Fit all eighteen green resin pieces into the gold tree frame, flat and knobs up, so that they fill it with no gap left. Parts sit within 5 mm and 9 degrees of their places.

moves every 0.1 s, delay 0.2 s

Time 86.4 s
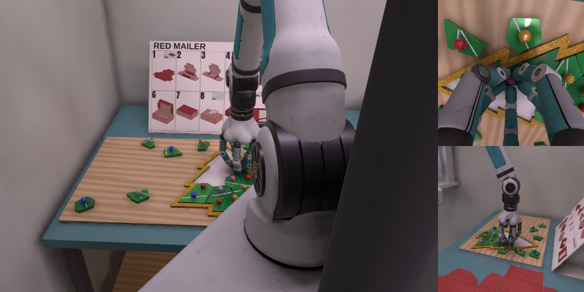C533 R515645455500600500423500436020t500483647i517495646m511515647r490514647l484495647e521498399

R481475492500502500500
R474485489500502500500
R465492486499503501500
R458494483499503501500
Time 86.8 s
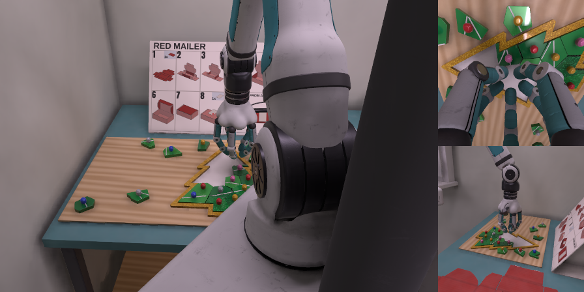C533 R511633453500600501422501438024t500480647i519494646m511516647r488516647l481494647e520491390

R455496481500503500500
R454496481500503500500
R455497482500503501500
R455499482500504501500
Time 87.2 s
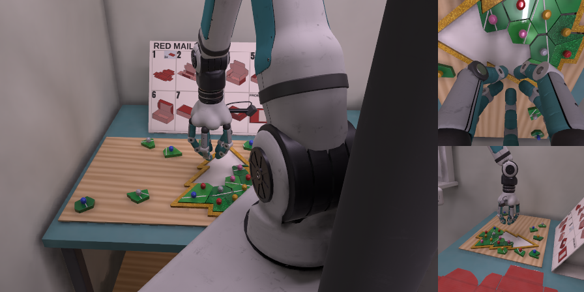C533 R494631446500600500419500441025t500480647i519494646m512516647r488516647l481494647e513489385

R455501481500504501500
R455502481500503501500
R456503482500503501500
R457504483499503500500
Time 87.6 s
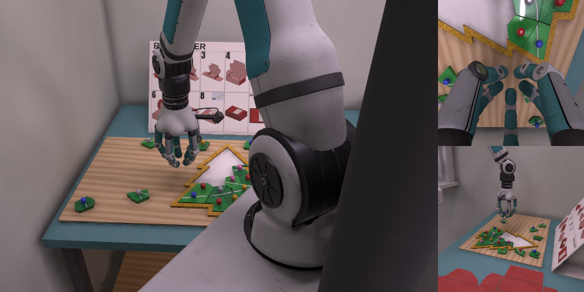C533 R474631439500600500416501446025t500480647i519494646m512516647r488516647l481494647e505489381

R463505485499503500500
R470505488500502501500
R479497491500502501500
R485488494
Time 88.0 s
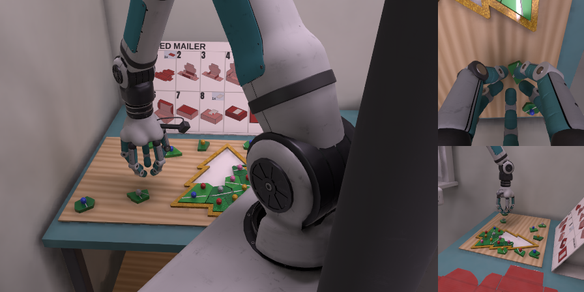C533 R455633431501600500414501449025t500480647i519494646m512516647r488516647l481494647e496492380

R493489497
hold
R501500500
hold
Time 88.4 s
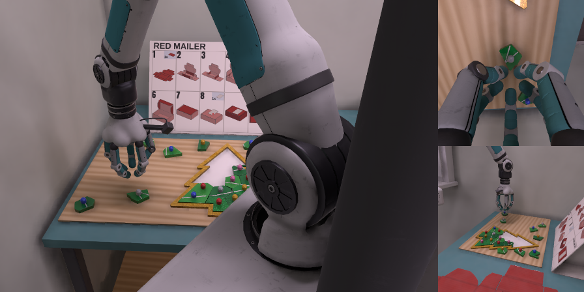C533 R448630428501600500413501451025t500480647i519494646m512516647r488516647l481494647e494492378

hold
hold
R504513499
R506528499
